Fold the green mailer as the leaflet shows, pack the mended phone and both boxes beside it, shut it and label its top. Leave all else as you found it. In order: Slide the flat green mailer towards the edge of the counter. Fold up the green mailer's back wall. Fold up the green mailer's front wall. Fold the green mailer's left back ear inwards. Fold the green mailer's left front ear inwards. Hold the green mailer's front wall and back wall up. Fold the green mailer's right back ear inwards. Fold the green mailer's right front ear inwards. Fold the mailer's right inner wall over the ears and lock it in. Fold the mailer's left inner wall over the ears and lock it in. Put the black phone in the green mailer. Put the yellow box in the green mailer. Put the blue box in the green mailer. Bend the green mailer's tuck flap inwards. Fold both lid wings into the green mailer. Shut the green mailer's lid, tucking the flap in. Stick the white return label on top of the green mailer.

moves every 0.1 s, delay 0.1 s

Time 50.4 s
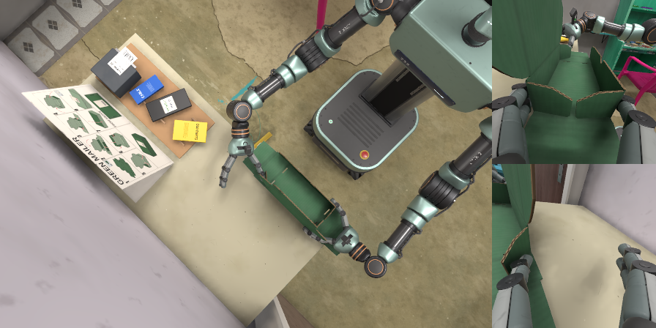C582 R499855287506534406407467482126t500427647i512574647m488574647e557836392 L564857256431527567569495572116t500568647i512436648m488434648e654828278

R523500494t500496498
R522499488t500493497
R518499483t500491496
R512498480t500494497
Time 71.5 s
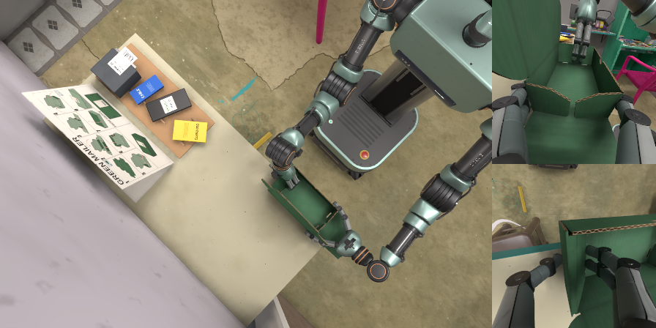C582 R534859289513596474569472433032t500475646i512524647m488523646e576829361 L567857253432527568569495572118t500567648i512433648m488432648e654827276

Ri500498500
R500501502t500508498i500493498m500495499
R496502506500500502500t500521492i500483494m500485495
R493503509500500503500t500531485i500475490m500476491
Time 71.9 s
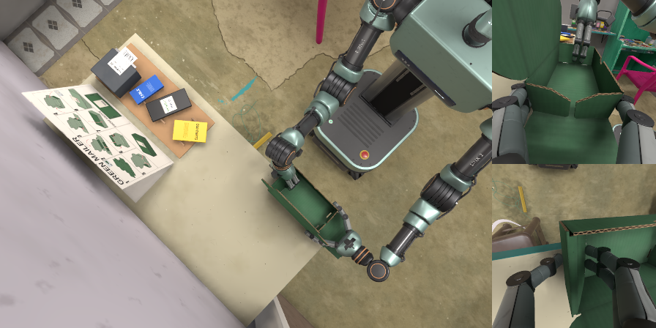C582 R534860289513596474569473433028t500477645i512522647m488522646e576829361 L567857253432527568569495572118t500567647i512433648m488432648e654827276

R495501507t500529485i500475490m500476490
Rt500527486i500473489m500475489
R498498503t500526487
R499497502t500525487
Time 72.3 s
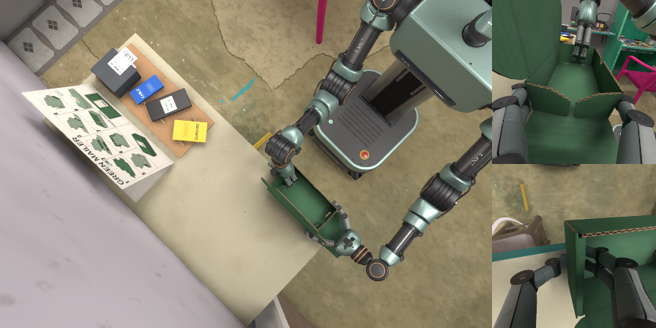C582 R532861291511596474570474434018t500484643i512520646m488519645e576830362 L566857254432527568569495572118t500567647i512433649m488432648e654827277

hold
R499497502
hold
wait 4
R498499502497500498500
